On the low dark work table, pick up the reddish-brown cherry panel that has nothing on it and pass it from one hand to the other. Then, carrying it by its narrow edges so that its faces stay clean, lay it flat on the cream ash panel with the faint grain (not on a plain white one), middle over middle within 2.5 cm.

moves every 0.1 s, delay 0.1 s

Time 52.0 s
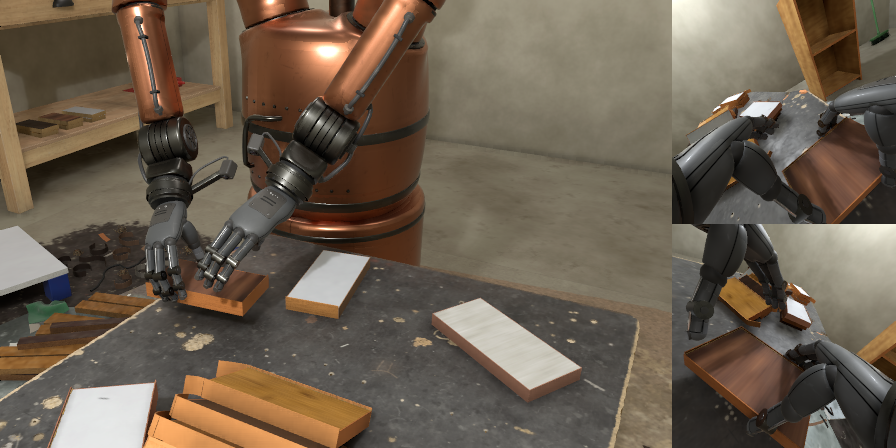C525 R448612443534592480473489404078t512489603i518580605m503579606r490579602e425509517 L466601433462592507542511590081t512522597i518399597m503398598r489398595e536499468

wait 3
Rt498534501 L499505504t500501499m500499499r500499499
L499510508499499501500
L499515510498498502500r500499500
R500499501 L499518512498498503500
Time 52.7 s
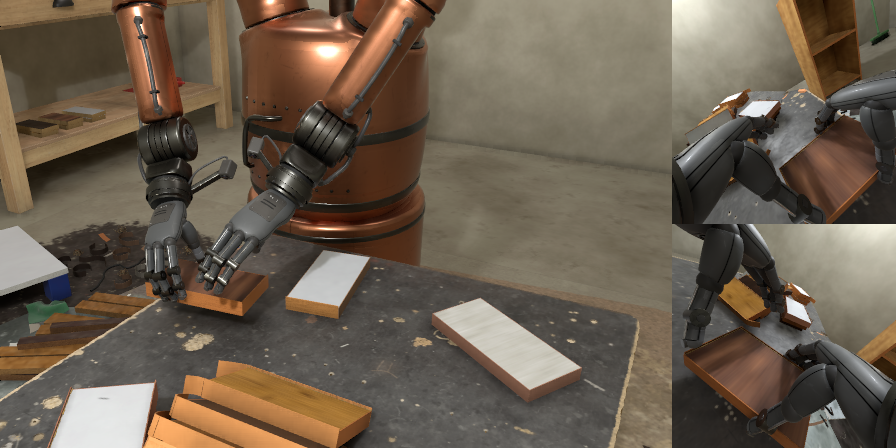C525 R448612443534592480472489404078t512489603i518580605m503579606r490579602e425509517 L466603434461592506541511591081t512523596i518399597m503398598r489398594e536501468

Rt499533502i499467497 L496519511
L493517509499499501500
L491514507
L491511504
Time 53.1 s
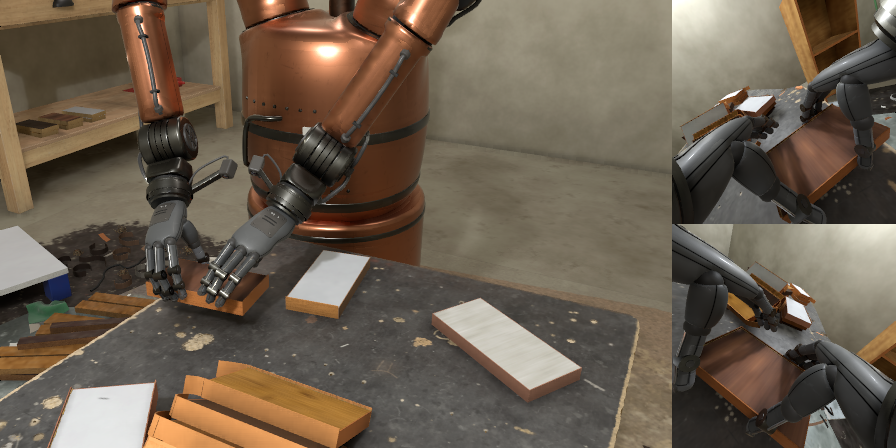C525 R448612443534592480472489404078t512488602i518580605m503579606r490579602e426508517 L464610438459591504539514591081t512523596i518399597m503397597r489397595e536509468

L493506501
Rt500534502 L496502498
L498501497
L498500497
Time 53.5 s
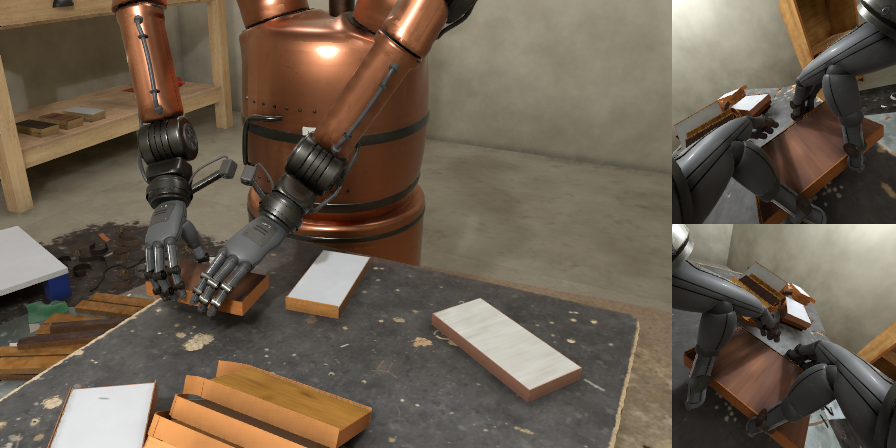C525 R448612443534592480472489404078t513488602i518580605m503579606r490578602e426508517 L462614438459591503539514591081t512523596i518399597m503397597r489397595e533512468

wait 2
Ri499466497
hold
Lt500497502i500506504m500505504r500506504
Lt500495504
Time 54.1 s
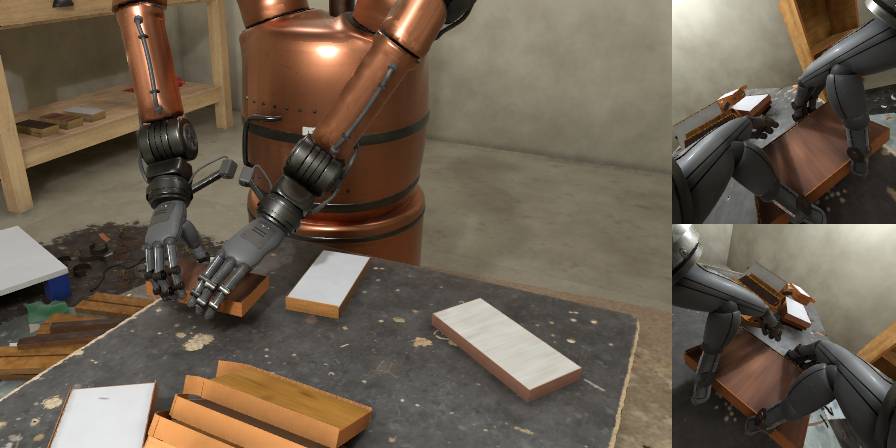C525 R448612443534592480472489404078t514488603i518580605m503579606r490578602e426508517 L461614437459591503539514591081t512523596i518399597m503398598r489397595e533513468

Lt500495503i500506503m500506503r500506504
Lt500501499i500507504m500506503r500506503
Lm500506503r500507503
Li500505503r500506503
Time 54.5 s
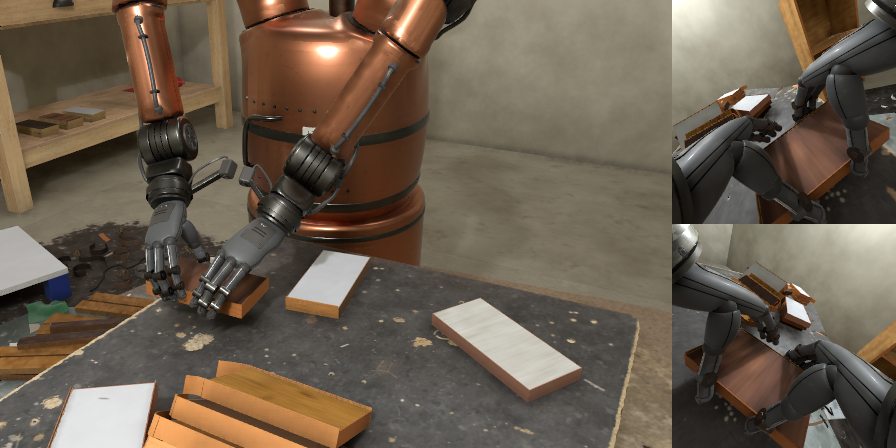C525 R448612443534592480472489404078t514488603i517580605m503579606r490578602e426508517 L461614437459591503539514591081t513521597i518406602m503405602r489405600e533512468

Li500506502m500505502r500505502
Li500506502m500505502r500504501
L500500501r500506500
Rt497535501m501479497r500492501 Li500507501m500504501
